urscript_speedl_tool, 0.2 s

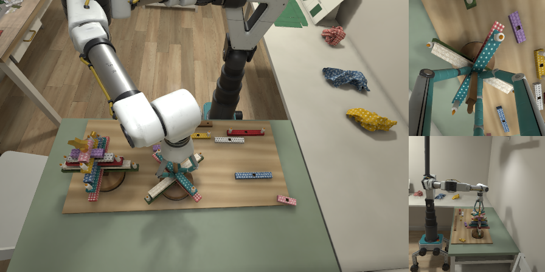R -28 607 233, -2 100 -2, 72 2 69, 12, tips 0 -19 198, 4 8 196, -4 8 196. Base. Camera 740, 8 85 51, 100 -9 0

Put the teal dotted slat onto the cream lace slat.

speedl(in_tool([0.002, 0.000, 0.002, 0.00, 0.00, 0.00]), a=5)
rq_move(205)
set_thumb([0.000, 0.000, 0.000])
set_index([0.000, 0.000, 0.000])
set_middle([0.000, 0.000, 0.000])
set_base([0.000, 0.000, 0.00])
